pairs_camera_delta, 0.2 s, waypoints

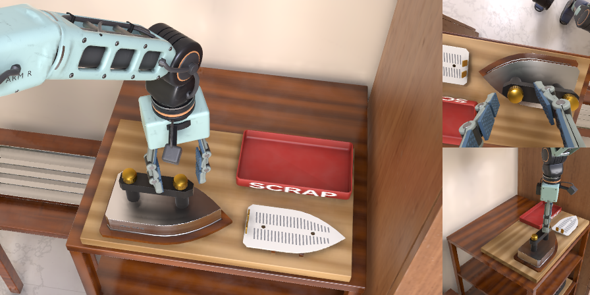R -71 48 1030, -1 61 79, -96 21 -17, 61. Base. Camera 1751, 1 -62 -79

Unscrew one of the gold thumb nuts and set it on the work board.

position x=+0 y=+0 z=+0 rotation rx=-0.4 ry=+17.9 rz=+22.9 | base forward=+0 left=+0 turn_left=+0.0
